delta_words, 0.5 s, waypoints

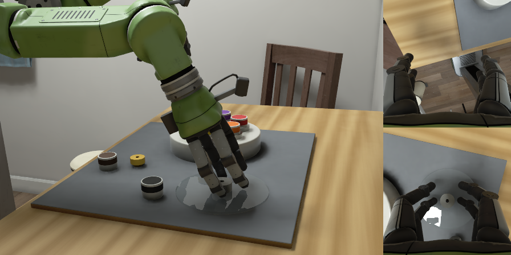R 52 275 608, 43 90 -4, -9 0 -100, 43, tips 18 -30 146, 18 30 147, -18 30 146, -18 -30 147. L -73 145 1086, 6 99 -15, -58 -9 -81, 126, tips 18 74 147, 18 -74 147, -18 -74 147, -18 74 147. Base. Camera 311, -1 30 95, 100 3 0

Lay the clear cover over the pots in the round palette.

R down 1 tipaway 0 close 14t500508500i500495500m500495500r500505500 L left 1 away 1 tipaway 0 B500500500
